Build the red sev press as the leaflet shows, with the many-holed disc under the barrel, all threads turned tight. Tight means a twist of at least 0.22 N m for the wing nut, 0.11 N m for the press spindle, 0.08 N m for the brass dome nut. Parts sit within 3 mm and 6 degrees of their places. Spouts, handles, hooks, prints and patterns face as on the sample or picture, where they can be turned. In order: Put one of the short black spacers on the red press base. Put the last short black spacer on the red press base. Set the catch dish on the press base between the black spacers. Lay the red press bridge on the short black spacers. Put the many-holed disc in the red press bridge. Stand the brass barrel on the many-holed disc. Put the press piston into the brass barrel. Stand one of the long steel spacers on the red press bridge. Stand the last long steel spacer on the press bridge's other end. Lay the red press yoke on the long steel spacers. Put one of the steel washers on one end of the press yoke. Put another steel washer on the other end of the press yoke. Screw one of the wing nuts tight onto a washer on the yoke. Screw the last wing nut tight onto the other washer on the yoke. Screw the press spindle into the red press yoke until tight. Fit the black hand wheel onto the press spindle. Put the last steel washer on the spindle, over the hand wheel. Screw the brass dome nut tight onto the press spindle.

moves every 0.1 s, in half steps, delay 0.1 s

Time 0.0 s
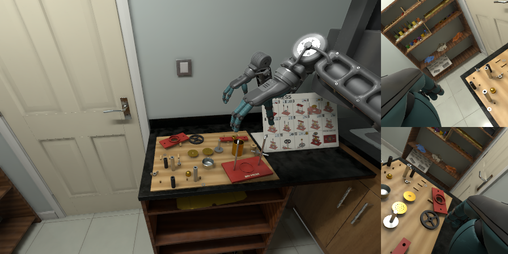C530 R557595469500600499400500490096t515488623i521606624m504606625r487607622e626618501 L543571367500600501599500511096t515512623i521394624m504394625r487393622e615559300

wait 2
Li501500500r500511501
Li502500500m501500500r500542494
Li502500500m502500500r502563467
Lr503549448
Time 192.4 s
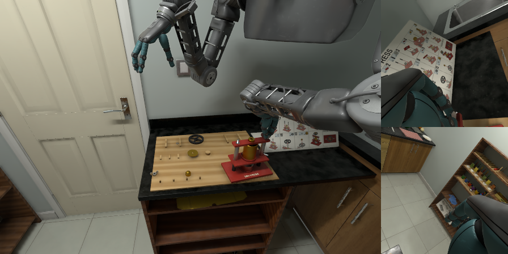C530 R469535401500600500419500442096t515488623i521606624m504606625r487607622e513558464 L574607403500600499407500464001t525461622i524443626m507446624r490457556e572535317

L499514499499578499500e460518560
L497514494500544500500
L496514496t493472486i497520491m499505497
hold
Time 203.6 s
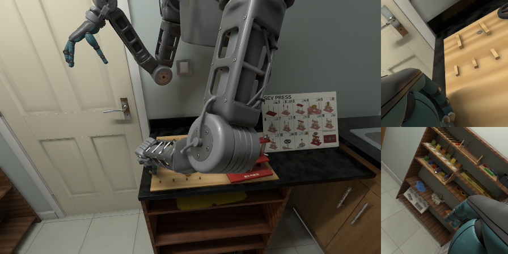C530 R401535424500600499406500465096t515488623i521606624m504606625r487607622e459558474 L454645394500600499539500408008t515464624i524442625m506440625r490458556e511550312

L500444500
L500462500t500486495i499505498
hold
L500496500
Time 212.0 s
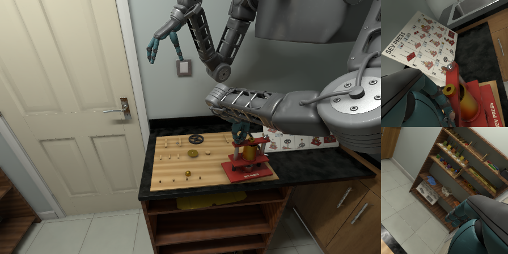C530 R474535432500600500406500465096t515488623i521606624m504606625r487607622e533558481 L543607395500600499408499460007t517464624i524443625m506441624r490457555e558534314

L501498504499628499500
L501498504499628499500
L501498504500628500500
L503498503500628500500e438468575
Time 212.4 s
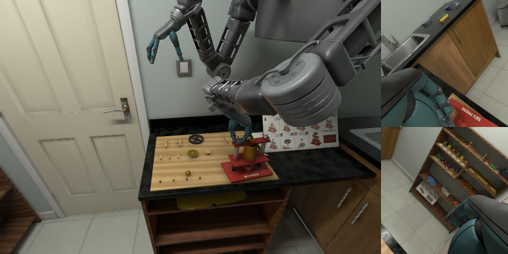C530 R474535432500600500406500465096t515488623i521606624m504606625r487607622e532558481 L543607395499600499411500546007t516464624i524443625m506441624r490457555e543530330

L503498503500628500500
L503500503500626500500
L503500500499622501500e474478543
L501498499499608501500e492496521
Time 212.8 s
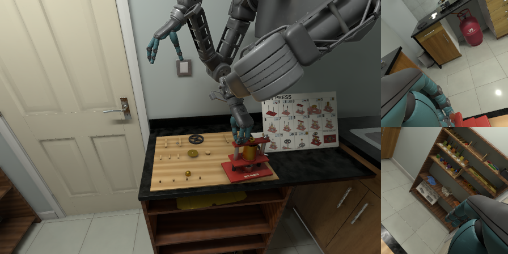C530 R474535432500600500406500465096t515488623i521606624m504606625r487607622e532558481 L543607396499600500478500598007t516464624i524443624m506441624r490457555e534523341

L501498501499596501500t495478491i499503499e479474524
L501498501500578500500e449426554
L500498500500558500500e442404571
L501498499500534500500e463430558
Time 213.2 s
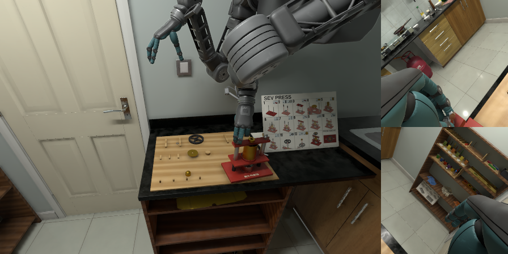C530 R474535432500600500406500465096t515488623i521606624m504606625r487607622e532558481 L542607396499600500533500595007t515464624i524443625m506441625r490457555e526512350

hold
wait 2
L500496497499500501500t497488496i500502500m499507497
L500494497499496501500t500499500i500501500m500501500
L500482497499478501500t500502500i500498500m500498500e513526467
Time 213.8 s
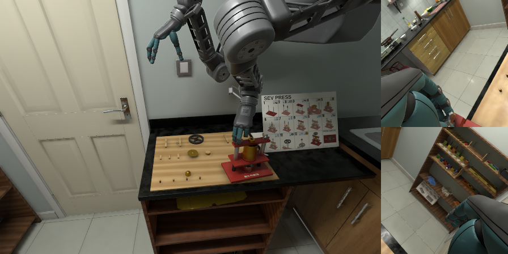C530 R474535432500600500406500465096t515488623i521606624m504606625r487607622e533558481 L542607396499600499538501592008t515465625i524443625m506441625r490457555e524508353

L500470500500452500500t500503500i500496500m501496500e535562434
L500470500500420500500t500509499i500491500m500491500r500501502e551582425
L500478500500394500500i500492500m500494500r500501505e541560447
L499488499499382501500t500505500r500501505e535542458
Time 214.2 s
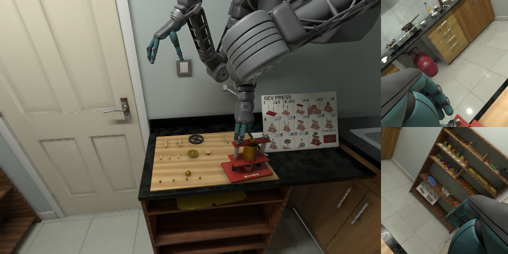C530 R474535432500600499406500465096t515488623i521606624m504606625r487607622e532558481 L543602395500600499499501600021t515471624i524437625m506434625r490458557e532521341

L497496500499380501500m500499500r500501505e536536457
L500502500500382500500i500499500r500501505
L500502500501382501500m500499501r500501505
L500500500500382500500
